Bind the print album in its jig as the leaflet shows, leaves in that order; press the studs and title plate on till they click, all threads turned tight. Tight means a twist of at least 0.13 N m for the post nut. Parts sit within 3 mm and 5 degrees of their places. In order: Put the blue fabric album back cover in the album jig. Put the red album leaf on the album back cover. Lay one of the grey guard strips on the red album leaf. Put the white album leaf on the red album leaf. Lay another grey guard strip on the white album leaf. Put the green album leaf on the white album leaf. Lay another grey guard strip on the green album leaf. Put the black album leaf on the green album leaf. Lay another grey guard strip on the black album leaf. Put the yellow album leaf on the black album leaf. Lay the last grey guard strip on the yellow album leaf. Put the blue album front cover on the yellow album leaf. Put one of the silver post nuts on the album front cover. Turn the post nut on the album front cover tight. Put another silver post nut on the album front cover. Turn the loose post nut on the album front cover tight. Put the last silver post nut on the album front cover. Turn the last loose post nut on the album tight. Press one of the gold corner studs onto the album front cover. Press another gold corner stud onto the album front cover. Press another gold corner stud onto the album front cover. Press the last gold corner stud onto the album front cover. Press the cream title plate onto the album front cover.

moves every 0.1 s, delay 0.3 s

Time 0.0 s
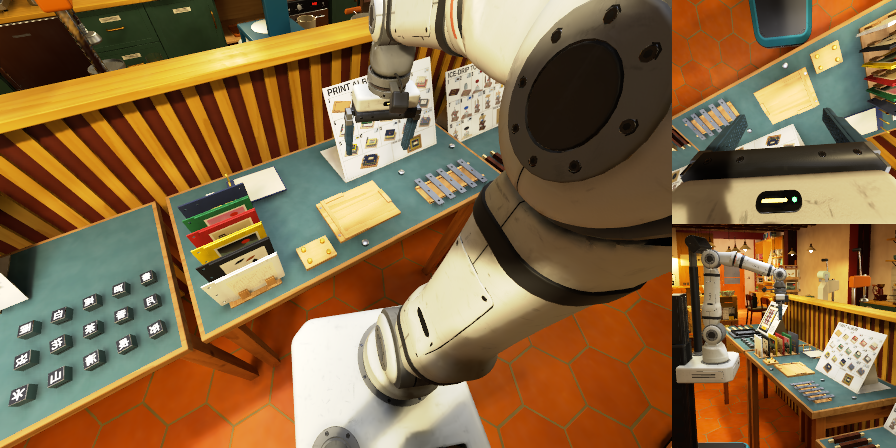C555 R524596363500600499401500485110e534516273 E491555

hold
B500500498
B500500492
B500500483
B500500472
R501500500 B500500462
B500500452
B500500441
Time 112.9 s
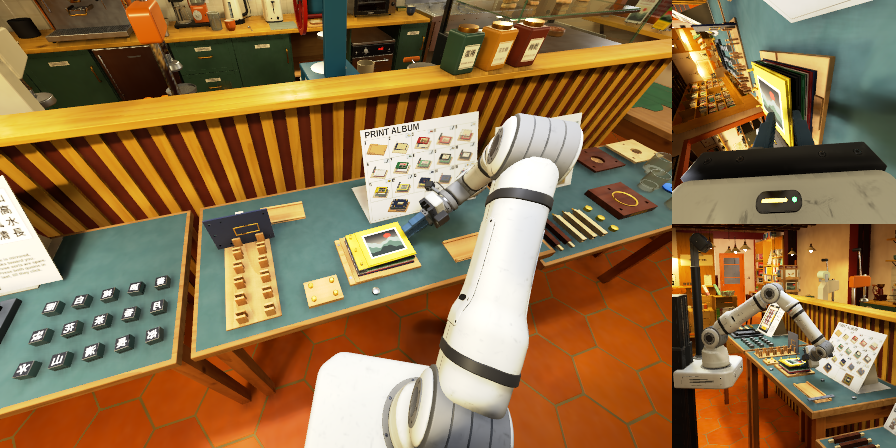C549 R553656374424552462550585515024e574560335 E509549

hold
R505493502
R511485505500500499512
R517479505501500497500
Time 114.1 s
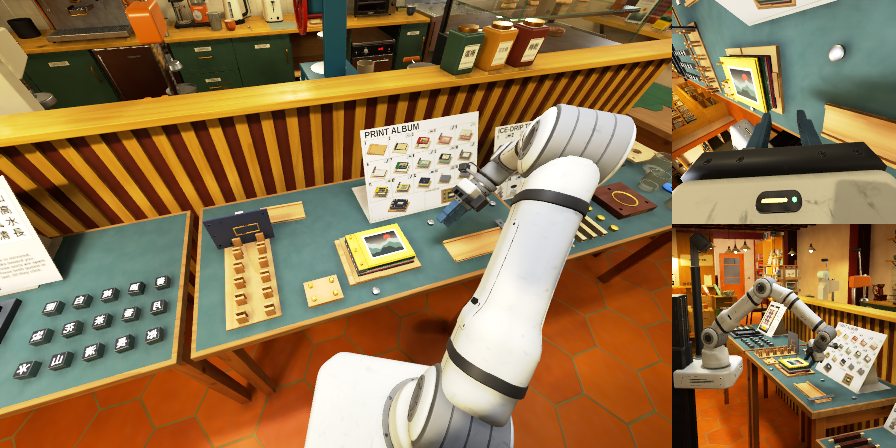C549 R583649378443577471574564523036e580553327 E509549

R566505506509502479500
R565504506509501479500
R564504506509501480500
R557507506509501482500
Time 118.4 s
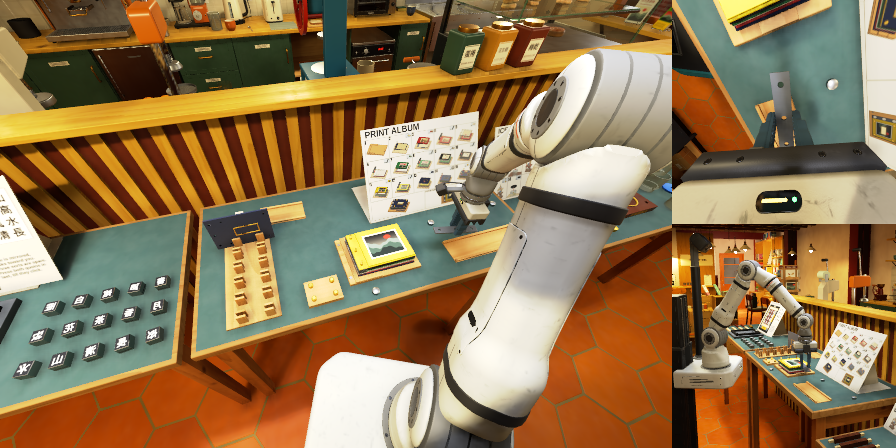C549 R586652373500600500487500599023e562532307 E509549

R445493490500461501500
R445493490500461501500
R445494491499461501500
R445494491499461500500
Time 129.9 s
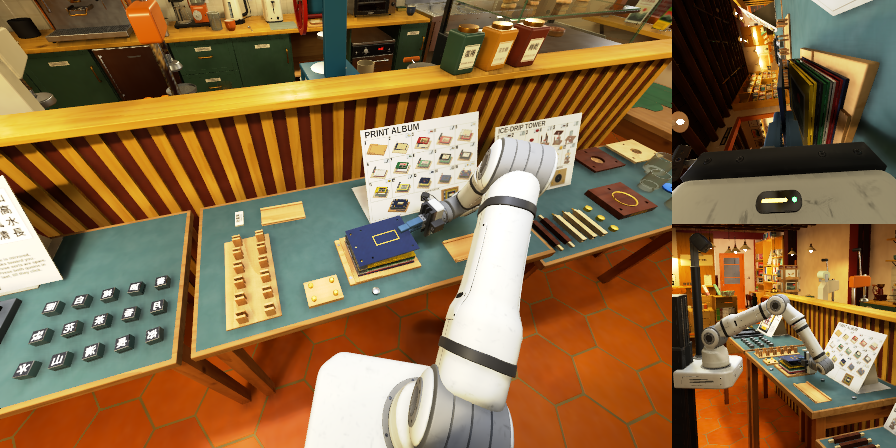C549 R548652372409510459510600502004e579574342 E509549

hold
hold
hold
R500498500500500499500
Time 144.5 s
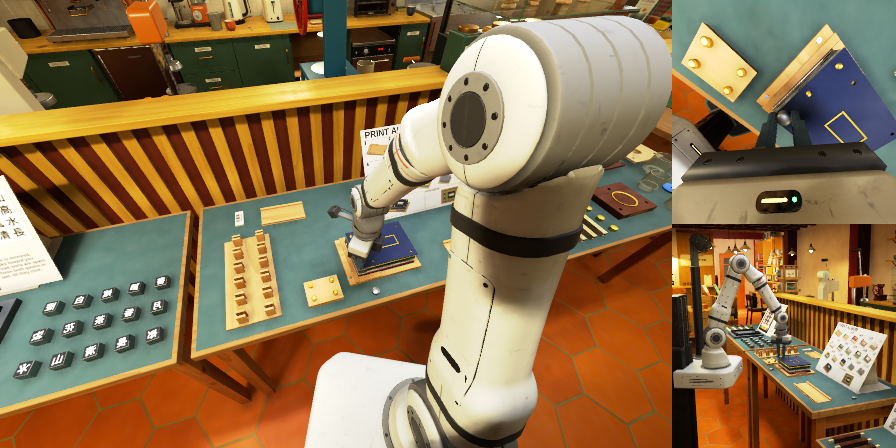C549 R520657349500600499551501586020e535525294 E509549

hold
hold
R500502500500500500510
R500502500500500500506
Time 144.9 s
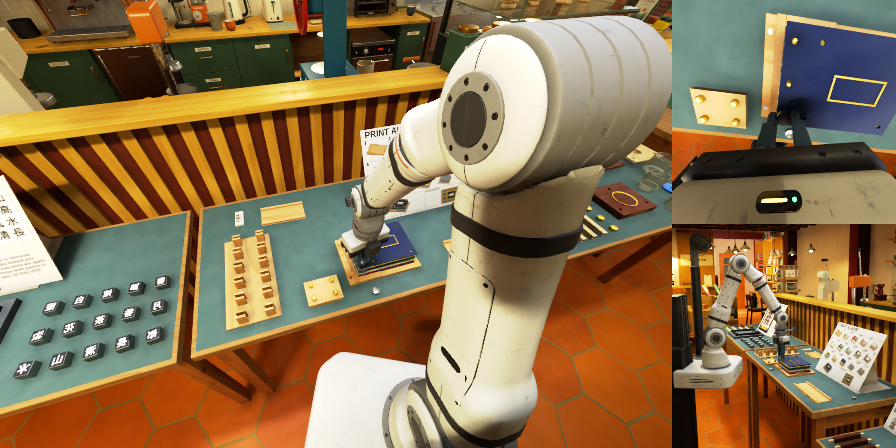C549 R520657349500600499588500548020e535524294 E509549

hold
hold
R500500500500496500500
R500499500500475500500
R500499500500453500500
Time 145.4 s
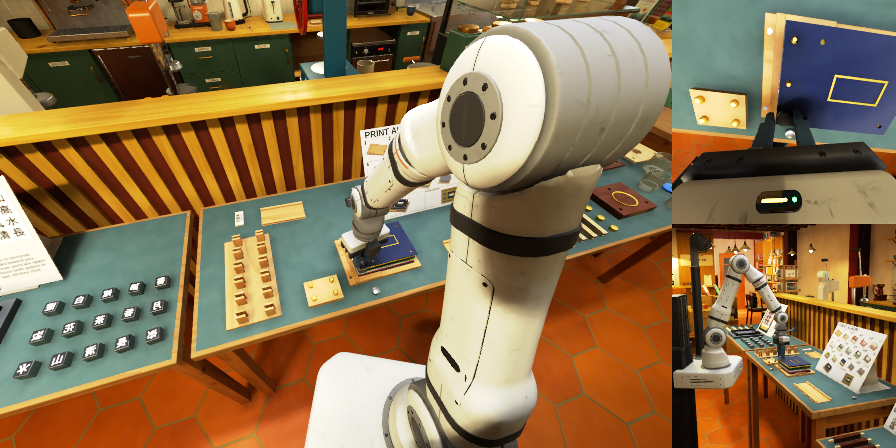C549 R520657348500600499588500548026e535525295 E509549

R500500500500443500500
R500500500500441500500
R500500501500441500500
R500499500500441500500
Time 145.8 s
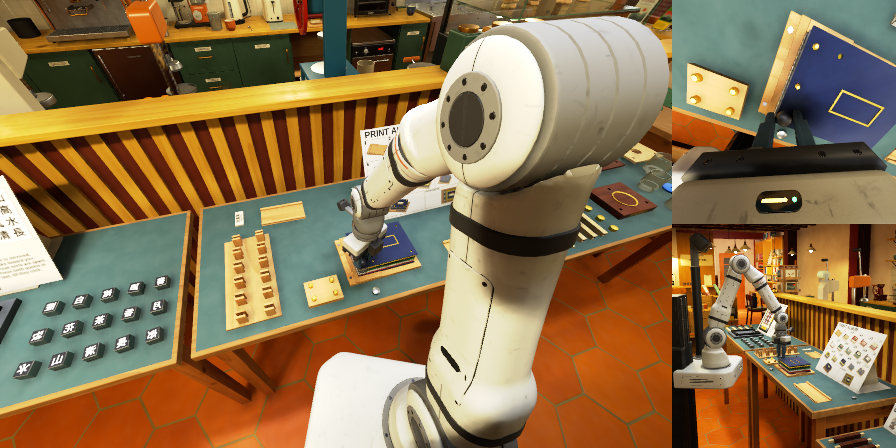C549 R520657348500600499565501576026e535525295 E509549

R500500500500441500500
R500500500500441500500
R500500500500441500500
R500500500500441500500
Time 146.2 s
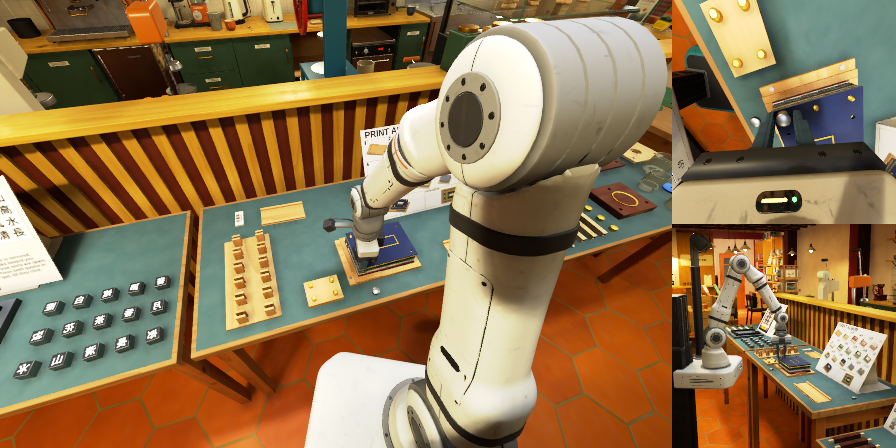C549 R520657349500600499482501598026e535525295 E509549

R500500500500441500500
R500500500500441500500
R500500500500441500500
R500499500500441500500
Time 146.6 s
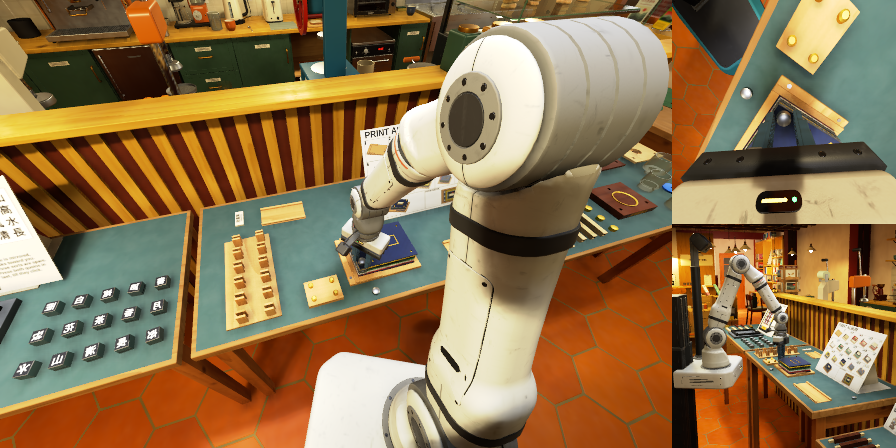C549 R520657349500600499412501547026e535525295 E509549

R500499500500441500500
R500500500500441500500
R500500500500441500500
R500500500500441500500
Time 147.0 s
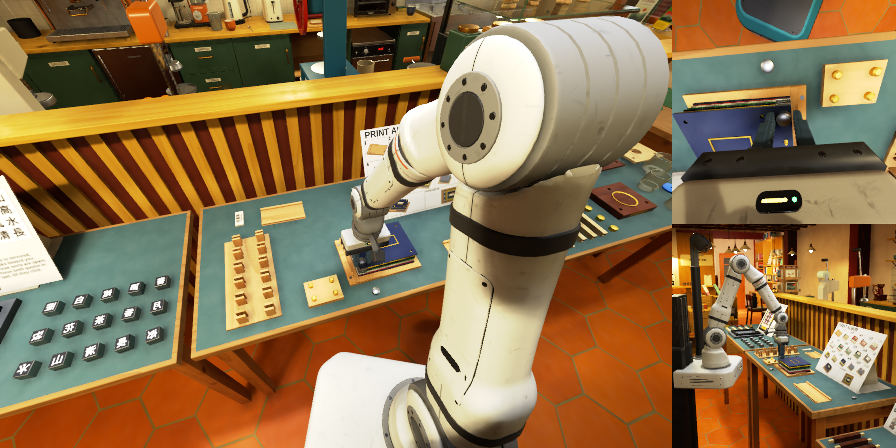C549 R520657349500600499408500461026e535525295 E509549

R500500499500441500500
R500500499500440500500
R500500500500440500500
R500500500501441500500
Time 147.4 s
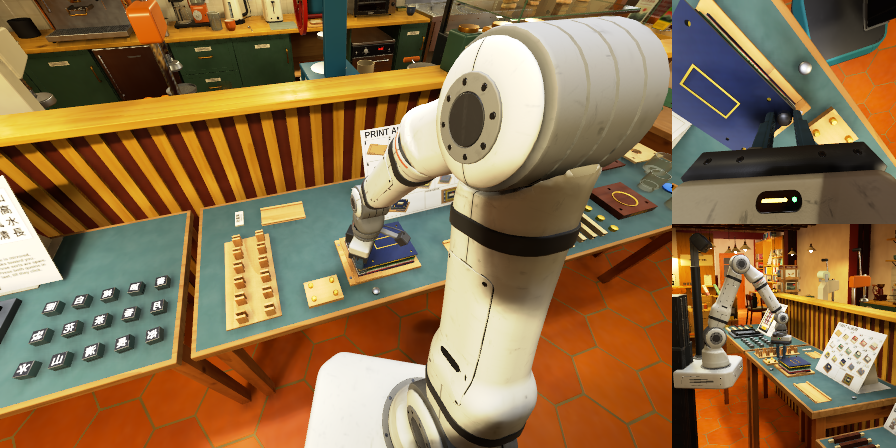C549 R520657349500600499473499404026e535525295 E509549

R500500500501441500500
R500500500500441500500
R500500500500441500500
R501500500500445500474
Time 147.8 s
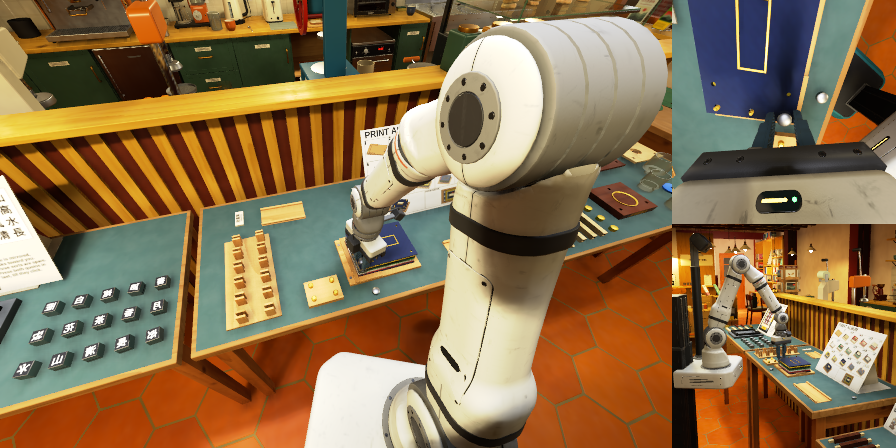C549 R520657348500600499559499419026e535525295 E509549

R501499499500466500500
R500499500500488500500
hold
R500500500500504500500
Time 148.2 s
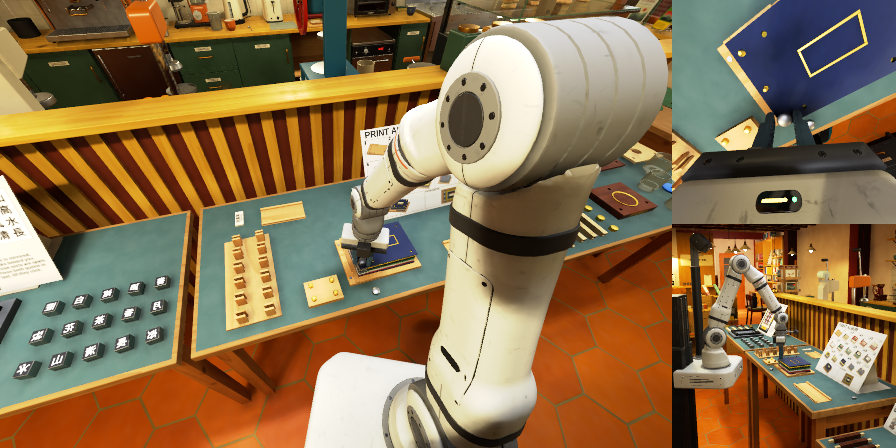C549 R520657348500600499600500494025e535525295 E509549

R500500500500525500500
R500500500500548500500
R500500500500558500500
R500500500500559500500
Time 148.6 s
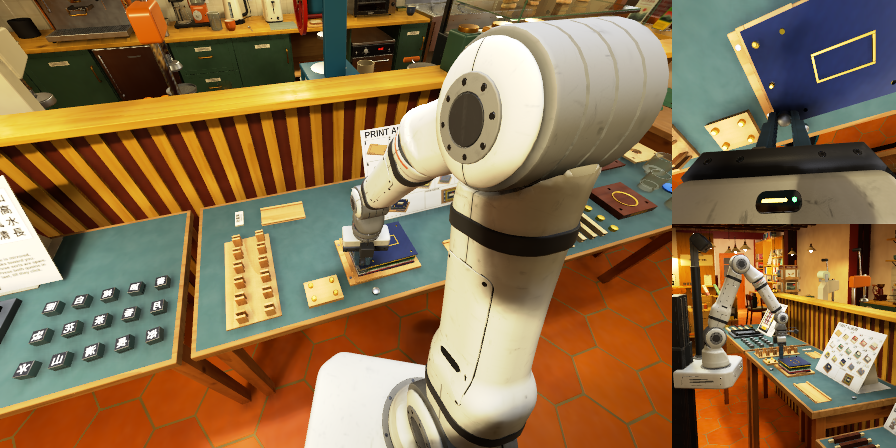C549 R520657348500600499600500502019e535525295 E509549

R500500500500559500500
R500500500500559500500
R500500500500559500500
R500500500500559500500
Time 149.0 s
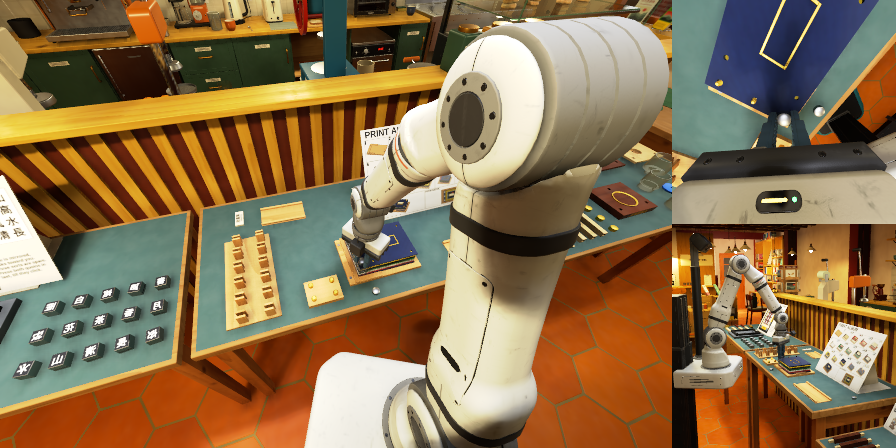C549 R520657348500600499571499430019e535525295 E509549

R500500500500559500500
R500500500500559500500
R500500500500559500500
R500500500500559500500
